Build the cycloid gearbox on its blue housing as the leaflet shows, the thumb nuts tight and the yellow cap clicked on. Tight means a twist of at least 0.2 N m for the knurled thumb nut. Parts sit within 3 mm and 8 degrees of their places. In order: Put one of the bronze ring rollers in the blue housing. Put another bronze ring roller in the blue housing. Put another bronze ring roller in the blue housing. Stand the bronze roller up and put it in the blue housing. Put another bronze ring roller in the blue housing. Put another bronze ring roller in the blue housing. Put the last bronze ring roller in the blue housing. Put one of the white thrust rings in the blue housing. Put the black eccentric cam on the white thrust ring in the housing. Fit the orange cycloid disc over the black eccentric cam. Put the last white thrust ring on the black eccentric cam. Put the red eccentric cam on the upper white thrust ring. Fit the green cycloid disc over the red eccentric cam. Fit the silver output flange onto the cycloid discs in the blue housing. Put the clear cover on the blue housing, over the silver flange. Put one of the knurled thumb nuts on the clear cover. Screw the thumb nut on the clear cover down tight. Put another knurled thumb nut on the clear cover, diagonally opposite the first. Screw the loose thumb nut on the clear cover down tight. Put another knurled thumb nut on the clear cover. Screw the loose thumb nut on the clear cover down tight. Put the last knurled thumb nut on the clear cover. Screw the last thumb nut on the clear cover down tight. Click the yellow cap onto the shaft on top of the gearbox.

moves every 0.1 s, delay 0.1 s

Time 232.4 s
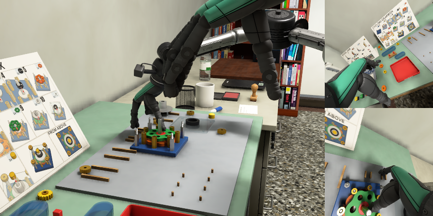C515 R491585508513598487429518568096t515488623i524606624m506606625r490540566l478539559e583515522 L518520358500600500598500479096t515512623i521394624m504394625r487393622l472396602e572522292

R500502500
hold
R501501500
R501501500
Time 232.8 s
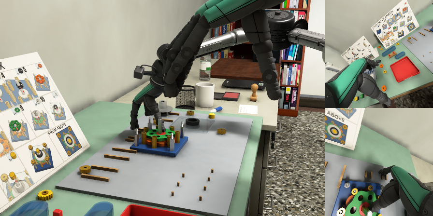C515 R490586508513598487429518568096t515488623i524606624m506606625r490540566l478539559e582515522 L518520358500600500598500479096t515512623i521394624m504394625r487393622l472396602e572522292

hold
R500501500
hold
R500500500t500501500
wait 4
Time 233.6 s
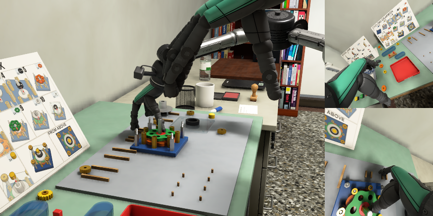C515 R491586508513598487429518568096t515487623i524606624m506606625r490540566l478539559e582516522 L518520358500600500598500479096t515512623i521394624m504394625r487393622l472396602e572522292

hold
Rt501502501
Rt501502500
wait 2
Rt501502500
Rt500503501
Rt500504501
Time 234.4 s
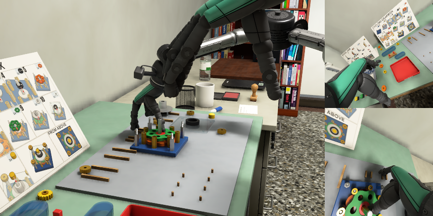C515 R491586508513598487429518568096t516489622i524606624m506606625r490540566l478539559e582516522 L518520358500600500598500479096t515512623i521394624m504394625r487393622l472396602e572522292

hold
hold
hold
hold
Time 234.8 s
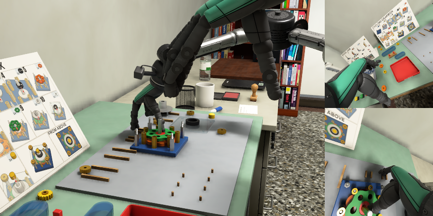C515 R491586508513598487429518568096t516490623i524606624m506606625r490540566l478539559e582516522 L518520358500600500598500479096t515512623i521394624m504394625r487393622l472396602e572522292

R500500500
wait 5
Rt499502500
hold
hold
hold
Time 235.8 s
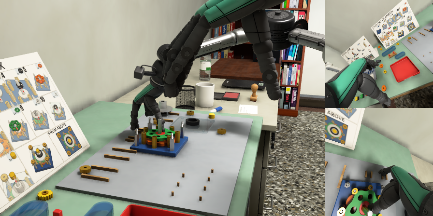C515 R491586508513598487429518568096t515491623i524606624m506606625r490540566l478539559e582516522 L518520358500600500598500479096t515512623i521394624m504394625r487393622l472396602e572522292

hold
hold
hold
Rt500501501
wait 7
R500501500t500502500
hold
R499501501
hold
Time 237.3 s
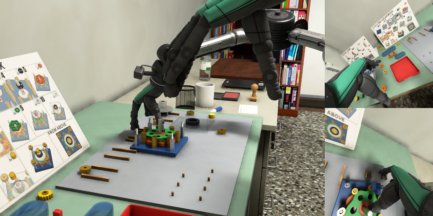C515 R491586508513598487429518568096t515491623i524606624m506606625r490540566l478539559e582516522 L518520358500600500598500479096t515512623i521394624m504394625r487393622l472396602e572522292

R498501501
hold
Rt501503501
hold
hold
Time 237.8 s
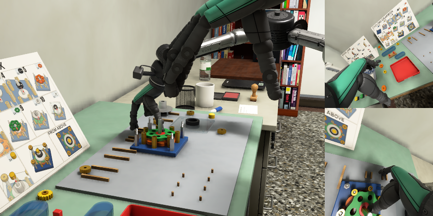C515 R490586508513598487429518568096t515490623i524606624m506606625r490540566l478539559e582516522 L518520358500600500598500479096t515512623i521394624m504394625r487393622l472396602e572522292

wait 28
R500500500
Rt502503501
R500499500
R500498500
R500497500t501502500
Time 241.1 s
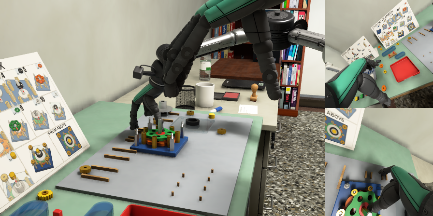C515 R490586508513598487429518568096t516490623i524606624m506606625r490540566l478539559e582516522 L518520358500600500598500479096t515512623i521394624m504394625r487393622l472396602e572522292

R500495500
R500492500t499499500
R500491500t498497500
R500494500t499497500
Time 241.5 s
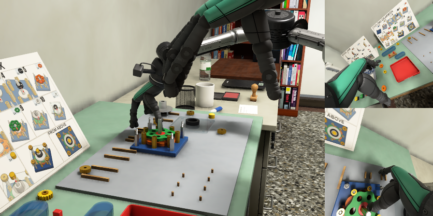C515 R490584508513598487429518568096t517492623i524606624m506606625r490540566l478539559e582515522 L518520358500600500598500479096t515512623i521394624m504394625r487393622l472396602e572522292

R500497500t499497500
hold
hold
hold
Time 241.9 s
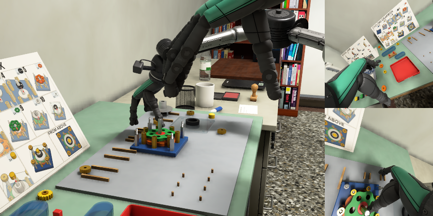C515 R490582508513598487429518568096t515488623i524606624m506606625r490540566l478539559e583514522 L518520358500600500598500479096t515512623i521394624m504394625r487393622l472396602e572522292

hold
R500504500
R500507501
R500507501
R500505500
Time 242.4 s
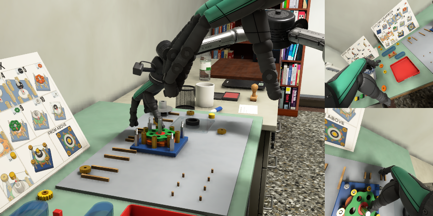C515 R490584508513598487429518568096t515488623i524606624m506606625r490540566l478539559e582515522 L518520358500600500598500479096t515512623i521394624m504394625r487393622l472396602e572522292

R500503500
R500502500
hold
hold
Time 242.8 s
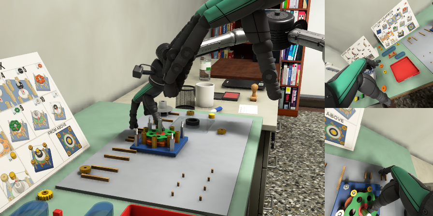C515 R490585509513598487429518568096t515488623i524606624m506606625r490540566l478539559e582516522 L518520358500600500598500479096t515512623i521394624m504394625r487393622l472396602e572522292

R500500500
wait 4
R501500500
hold
R501500500
R501500499
hold
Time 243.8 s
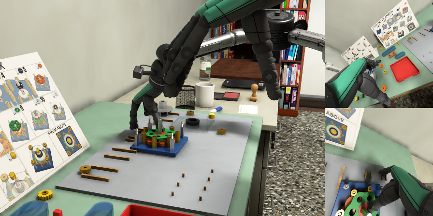C515 R490586508513598487429518568096t515488623i524606624m506606625r490540566l478539559e582516522 L518520358500600500598500479096t515512623i521394624m504394625r487393622l472396602e572522292

R501500500t501500500
R501500500
hold
hold
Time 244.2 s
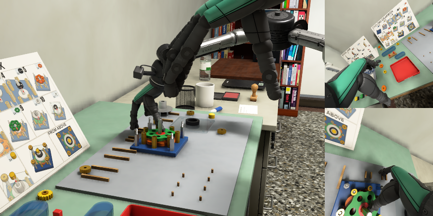C515 R490586508513598487429518568096t515488623i524606624m506606625r490540566l478539559e582516522 L518520358500600500598500479096t515512623i521394624m504394625r487393622l472396602e572522292

hold
R500499500
hold
R500498500
R500495500t499500500
R501493500
R501490500
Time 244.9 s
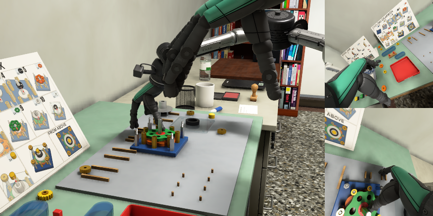C515 R490584508513598487429518568096t515488623i524606624m506606625r490540566l478539559e582516522 L518520358500600500598500479096t515512623i521394624m504394625r487393622l472396602e572522292

R500489500
hold
R500498500
hold
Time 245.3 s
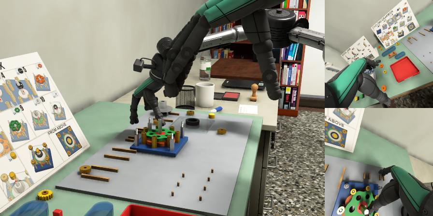C515 R490581508513598487429518568096t515488623i524606624m506606625r490540566l478539559e583514522 L518520358500600500598500479096t515512623i521394624m504394625r487393622l472396602e572522292

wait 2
R501488500
R501477502t500504501i500497501m500497500
R503475513501500501500t500510501i500492501m500492500
R505480526501499501500t500514501i500489501m500488500
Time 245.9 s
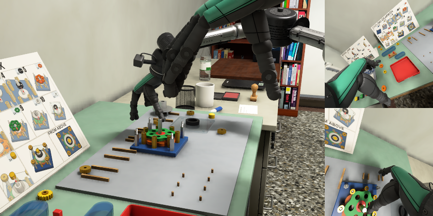C515 R490577509513598488429518568096t515488623i524605625m506606625r490540566l478539559e584513523 L518520358500600500598500479096t515512623i521394624m504394625r487393622l472396602e572522292

R507489540502499502500t500513501i500488500m500488500
R509497550503499503500i500490500m500488500
R510501555503499503500t500503499i500489500m500488500e521503514
R510501556503499503500t500501498i500489500m500488500
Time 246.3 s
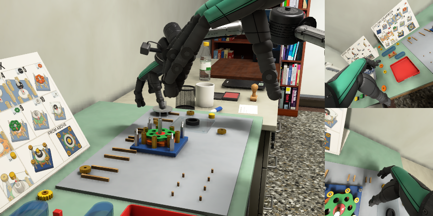C515 R494572527509599491427513567070t515505626i523589626m506590625r490540566l478539559e593513529 L518520359500600500598500479096t515512623i521394624m504394625r487393622l472396602e572522292

R510500555503499504500t500506499i500489500m500488500
R511502555503500504500t500510500i500496500m500495500
R510502554503500503500t500511500i500496500m500496500
R509501552503499503500t500502500i500497500m500498500
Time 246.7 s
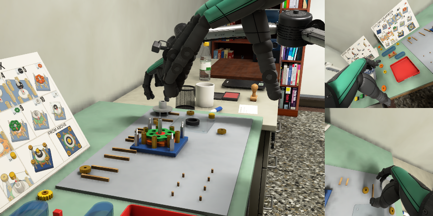C515 R498572548505600495426507567054t515509624i523578626m506578625r490540566l478539559e599516532 L518520358500600500598500479096t515512623i521394624m504394625r487393622l472396602e572521292

R508502545503499503500t501508499i500492499m500493499r500500498l501501499
R507505536503500503500t500502500i500499500m501499500r499500500l501500500
R504508522t500507499i500498499m500497499r500500499
R502511511t499500500i500503500m500503500r500500501
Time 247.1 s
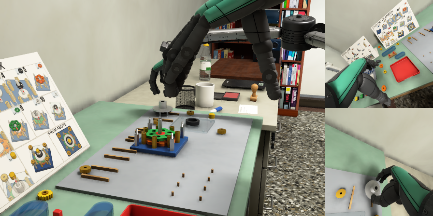C515 R501574567501600499425502566041t515517624i523573625m506573625r490540565l479539559e603519534 L518520359500600500598500479096t515512623i521394624m504394625r487393622l472396602e572521292

R501508504
hold
Rt500499500
hold
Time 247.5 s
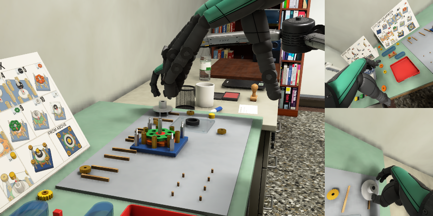C515 R502577570500600500425501566044t515518624i523576625m506576625r490540566l479539559e603520534 L518520358500600500598500479096t515512623i521394624m504394625r487393622l472396602e572521292

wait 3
R500508500
R500516499
R500518499
R499513500
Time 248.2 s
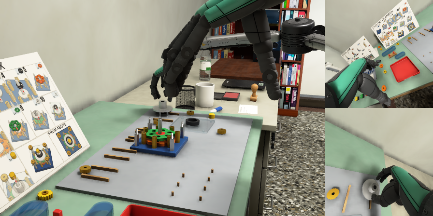C515 R502580570501600500425501566044t515517624i523576625m506576625r490540566l479539559e602521534 L518520358500600500598500479096t515512623i521394624m504394625r487393622l472396602e572521292

R500508500
hold
hold
hold
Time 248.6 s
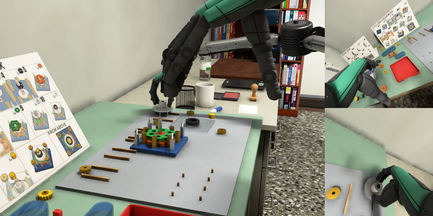C515 R502584570500600500425501566044t515517624i523576625m506576625r490540566l479539559e602522534 L518520358500600500598500479096t515512623i521394624m504394625r487393622l472396602e572521292

Rt500505500i500496500m500496500
hold
Ri500496500m500496500
Rt500504500i500496500m500496500
Ri500496500m500496500
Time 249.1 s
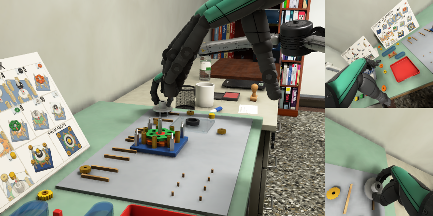C515 R502584570500600500425501566035t515522624i523572625m506572625r490540566l479539559e602522534 L518520358500600500598500479096t515512623i521394624m504394625r487393622l472396602e572521292

Rt500503500i500496500m500496500
Rt500503500i500496500m500496500
Rt500504500i500496500m500496500
Ri500496500m500496500
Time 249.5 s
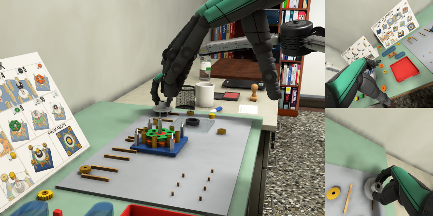C515 R502584570500600500425501566028t515525624i523567625m506568625r490540566l479539559e602522534 L518520358500600500598500479096t515512623i521394624m504394625r487393622l472396602e572521292

Rt500504500i500496500m500496500
Rt500501500i500501500m500496500
Rt500503499i500499499m500499499
Rt501511497i499495498m500496498r500500498l500501498
Rt501514496i499493498m500495497r500500497l501500497
hold
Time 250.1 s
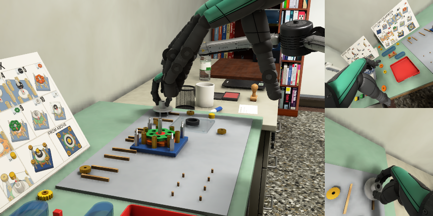C515 R502584570500600500425501566021t515528624i524565625m506564625r490540565l479539558e602522534 L518520358500600500598500479096t515512623i521394624m504394625r487393622l472396602e572521292

Rm500494498r500500497l501500497
Rr500500497
Rl500500498
Rr500500497l500500498
R500494499e501494499
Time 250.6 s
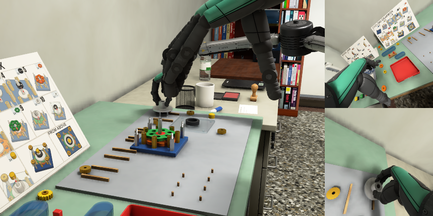C515 R502584570500600500425501566020t515529624i524564625m506564625r490540561l479539555e602522534 L518520358500600500598500479096t515512623i521394624m504394625r487393622l472396602e572521292

R500484496r500501497l500501498
R500477485
R501477471
R500479458t501514496i499493498r500501498l500501499
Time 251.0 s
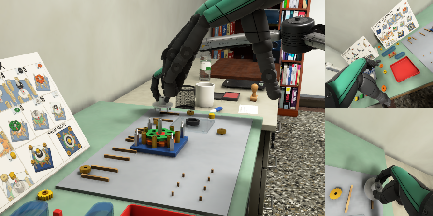C515 R502579568500600500425500567020t515529624i524564625m506564625r490540558l479540553e603520534 L518520359500600500598500479096t515512623i521394624m504394625r487393622l472396602e572521292

R499481451500499500500t501516495i499492498m500493497
R499482448t501518495i499491498m500492497l500501499
R500482447r499501499l500501499
R500482446i498490498m500491497r499502499e494488496
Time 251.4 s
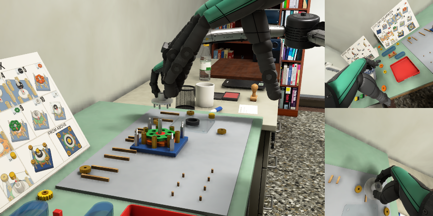C515 R501571548500600500425500566020t515530624i524564625m506564625r490541556l478541552e605517535 L518520358500600500598500479096t515512623i521394624m504394625r487393622l472396602e572521292

R499482446500499500500t502517495i498490497e491486494 Le499502500
R499482446
R500484447
R499481447
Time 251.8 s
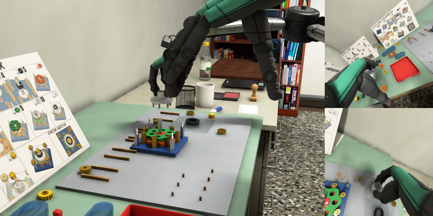C515 R501564525500600500424500565019t515529624i524564625m506564625r490543556l478542551e602512533 L518520358500600500598500479096t515512623i521394624m504394625r487393622l472396602e572522292

R500482447
R500485451e482486486
R500490457e484486486
R500504468500499500500
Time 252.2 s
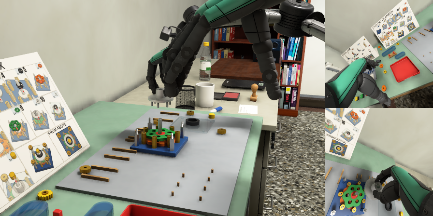C515 R500556504500600500424500565019t515529624i524564625m506564625r490543556l478542551e595506528 L518520358500600500598500479096t515512623i521394624m504394625r487393622l472396602e572522292

R500520483
R500527494
R500522499
R500513500500500500500
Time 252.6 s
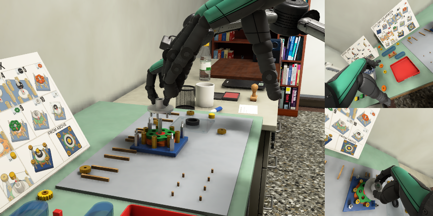C515 R500563495500600500424500565019t515529624i524564625m506564625r490543556l478542551e590506525 L518520358500600500598500479096t515512623i521394624m504394625r487393622l472396602e572522292

hold
hold
hold
hold
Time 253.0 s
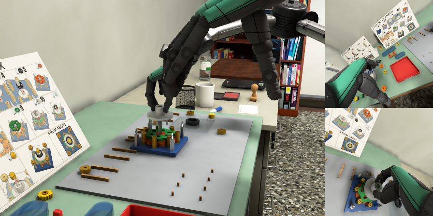C515 R500566494500600500424500565019t515529624i524564625m506564625r490543556l478542551e590508525 L518520358500600500598500479096t515512623i521394624m504394625r487393622l472396602e572522292

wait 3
R500501500500499500500
R500503501499497501500
R501504501499496502500
R501505501500496501500
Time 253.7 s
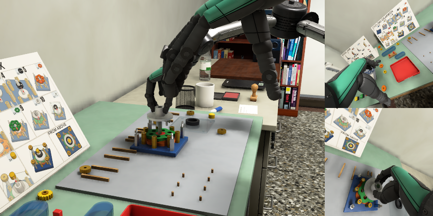C515 R499567495499600500422499563019t515529624i524564625m506564625r490543556l478542551e591508526 L518520358500600500598500479096t515512623i521394624m504394625r487393622l472396602e572522292

R501505500
R500505500500499500500
R500506500
R500506500
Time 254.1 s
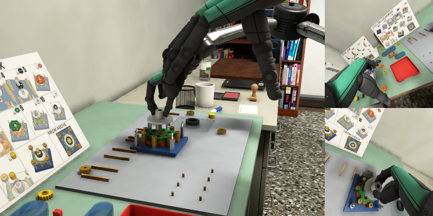C515 R500570495499600500420499560019t515529624i524564625m506563625r490543556l478542551e591509527 L518520358500600500598500479096t515512623i521394624m504394625r487393622l472396602e572522292

R500505500
R500504500
R500505500
R500505500
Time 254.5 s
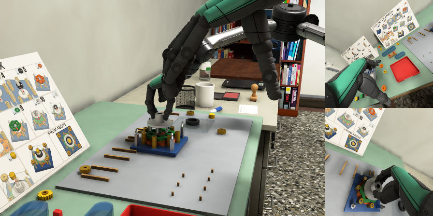C515 R500572495499600500420499560019t515529624i524564625m506563625r490543556l478542551e591510527 L518520358500600500598500479096t515512623i521394624m504394625r487393622l472396602e572522292

R501505500
R501505500
R500505500
R500504500500502500500
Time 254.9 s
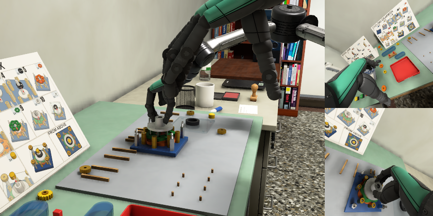C515 R500575495499600500420499560019t515529624i524564625m506563625r490543556l478542551e591511527 L518520358500600500598500479096t515512623i521394624m504394625r487393622l472396602e572522292

R500504500500504500500
R500503500500504500500
R500503500500503500500
R501504500
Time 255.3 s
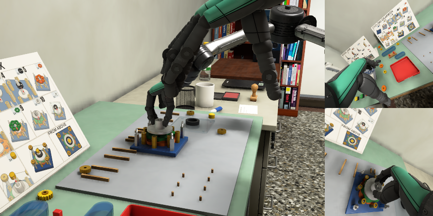C515 R500577495499600500423499564019t515529624i524564625m506563625r490543556l478542551e589512526 L518520358500600500598500479096t515512623i521394624m504394625r487393622l472396602e572522292

R501505500
R500504500
R500502500
hold
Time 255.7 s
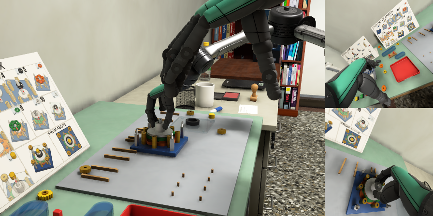C515 R500579495499600500424499565019t515529624i524564625m506563625r490543556l478542551e589512526 L518520358500600500598500479096t515512623i521394624m504394625r487393622l472396602e572522292

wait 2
R500500500t501509498i499495499m500496499
Rt499500500i500499500m500499500
Rt500499500i500501500m500501500
Rt500499500i500502500m500502500
Rt500499500i500503500m500503500
